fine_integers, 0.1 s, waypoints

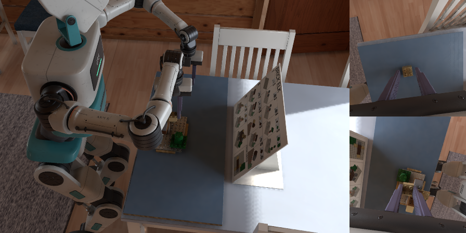R 411 -47 187, 0 0 -100, -100 2 0, 30. L 464 294 53, 0 0 -100, 100 -9 0, 45. Base. Camera 438 -1028 1224, -1 68 -73, 100 3 1
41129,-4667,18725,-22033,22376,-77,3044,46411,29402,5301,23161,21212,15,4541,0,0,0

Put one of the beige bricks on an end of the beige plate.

40690,-2376,17902,-20930,23449,-10,0,46429,29325,5372,23156,21208,9,4542,-2,1,-2
